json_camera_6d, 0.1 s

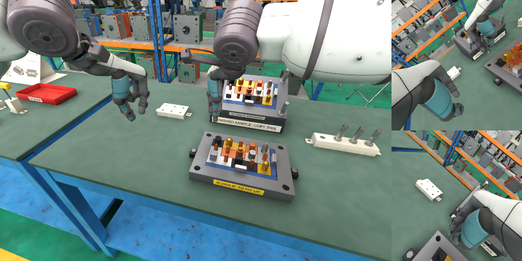R 61 -68 554, 0 80 61, 2 -61 80, 3, tips 21 42 153, 34 63 155, 9 68 154. L -162 -52 486, 0 79 61, -44 55 -71, 6, tips 21 -39 153, 23 -78 155, 9 -54 92. Base. Camera 425, 0 -79 -61
{"right": {"position": [0.061, -0.068, 0.554], "rotation": [-1.000, -0.009, 0.016, 0.018, -0.606, 0.795], "gripper": 0.003, "thumb": [0.021, 0.042, 0.153], "index": [0.034, 0.063, 0.155], "middle": [0.009, 0.068, 0.154]}, "left": {"position": [-0.162, -0.052, 0.486], "rotation": [0.900, 0.268, -0.345, -0.437, 0.547, -0.714], "gripper": 0.006, "thumb": [0.021, -0.039, 0.153], "index": [0.023, -0.078, 0.155], "middle": [0.009, -0.054, 0.092]}, "base": [0.000, 0.000, 0.000]}

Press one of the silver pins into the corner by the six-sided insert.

{"right": {"position": [0.049, -0.038, 0.576], "rotation": [-1.000, -0.011, 0.014, 0.017, -0.608, 0.793], "gripper": 0.000, "thumb": [0.023, 0.055, 0.149], "index": [0.032, 0.056, 0.152], "middle": [0.009, 0.063, 0.152]}, "left": {"position": [-0.161, -0.053, 0.486], "rotation": [0.900, 0.268, -0.345, -0.437, 0.547, -0.714], "gripper": 0.006, "thumb": [0.021, -0.038, 0.153], "index": [0.023, -0.077, 0.155], "middle": [0.008, -0.054, 0.093]}, "base": [0.000, 0.000, 0.000]}
